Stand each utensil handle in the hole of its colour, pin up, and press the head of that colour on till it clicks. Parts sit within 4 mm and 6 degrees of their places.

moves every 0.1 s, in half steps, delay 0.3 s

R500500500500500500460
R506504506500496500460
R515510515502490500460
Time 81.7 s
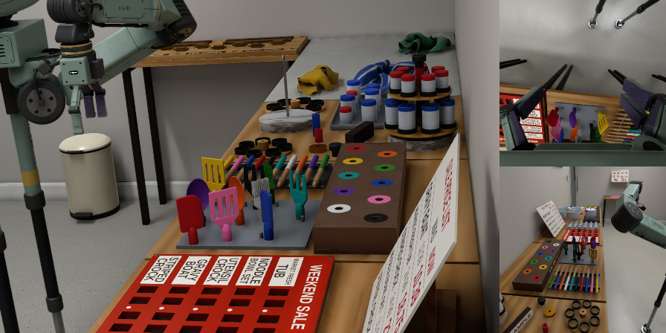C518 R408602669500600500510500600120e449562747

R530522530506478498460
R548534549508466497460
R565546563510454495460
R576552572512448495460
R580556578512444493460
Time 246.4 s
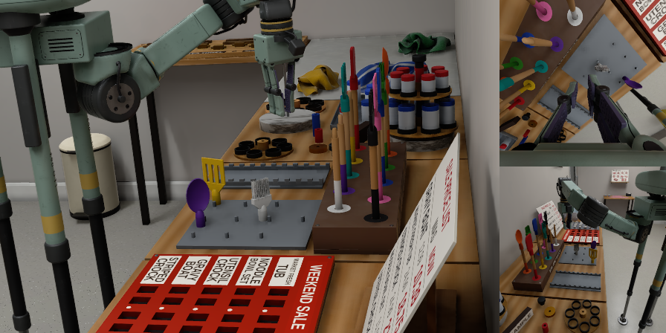C518 R505602665501600500416501445017e481556751

R426572554500460502500
R443556542500470502500
R462538527500480502500
R483518511500490502500
R492506505
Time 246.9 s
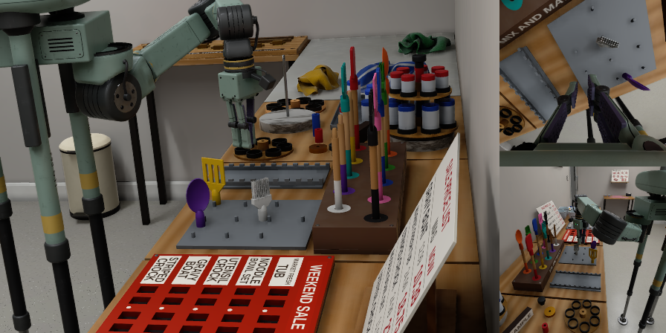C518 R486621680501600500441500419017e470565769

hold
hold
hold
B493501500
B479502500
B466504500
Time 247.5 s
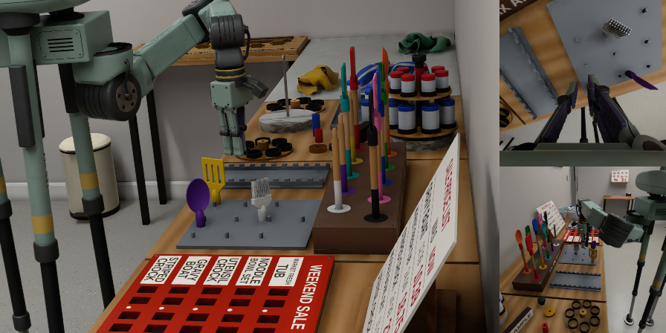C518 R483623681500600500445500417017e468565770

B461504500
B470503500
R504502500 B485501500
hold
hold
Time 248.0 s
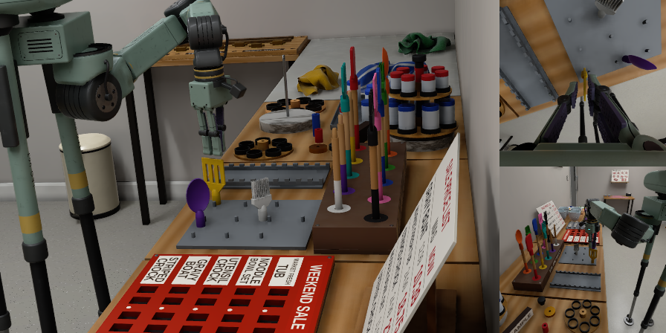C518 R469623684500600500444500417017e454565773

hold
hold
hold
R500502500
R500510500
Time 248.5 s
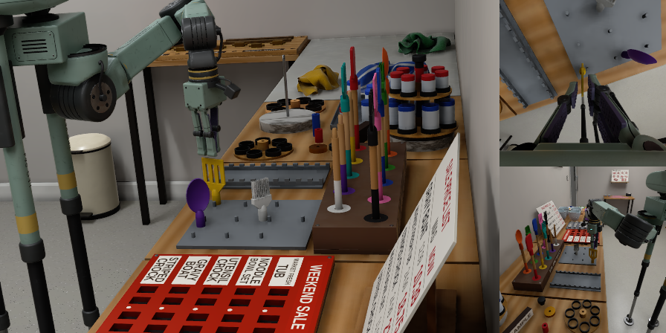C518 R469623684500600500444500417017e453565773

R500520500
R502542500
R502558500
R500568500
R498564500
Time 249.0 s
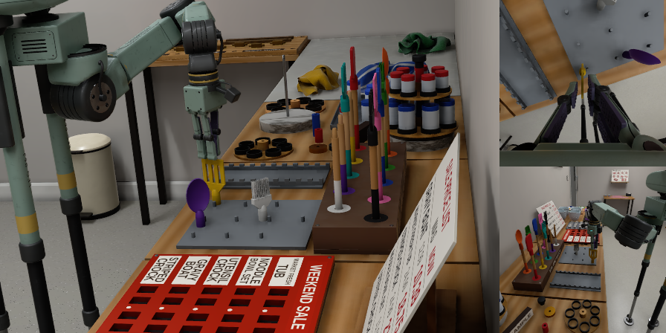C518 R469626684500600500445500417017e454566773

R498550500
R500532500
R500514500
R500504500
hold
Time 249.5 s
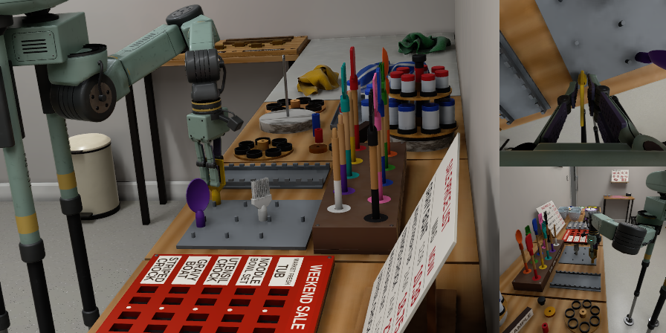C518 R469642684500600500444500417017e456572773

R500500500500500500483
hold
hold
hold
hold
hold
